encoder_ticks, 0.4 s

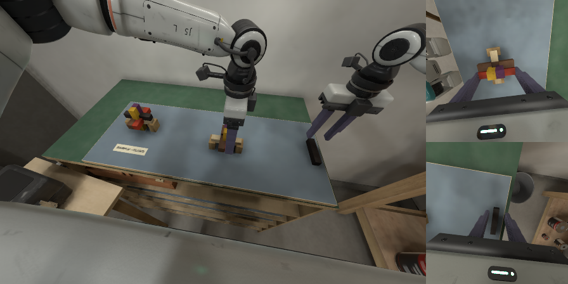R joints 102 51 -102 92 98 -88 42, 497 -291 72, 0 0 -100, -2 -100 0, 45. L joints 113 9 -112 90 -66 73 -18, 437 -2 79, -1 -1 -100, 100 -3 -1, 98. Torso joints 355. Base. Head 9 53. Camera 143 11 436, 59 9 -80, 15 -99 0
3211,2629,892,3098,3160,1049,2520,45,3335,2153,778,3075,1299,2882,1838,98,355,0,0,2048,2149,2653

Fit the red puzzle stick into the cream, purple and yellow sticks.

3211,2629,892,3098,3160,1049,2520,45,3326,2149,772,3074,1291,2875,1841,88,355,0,0,2048,2149,2653
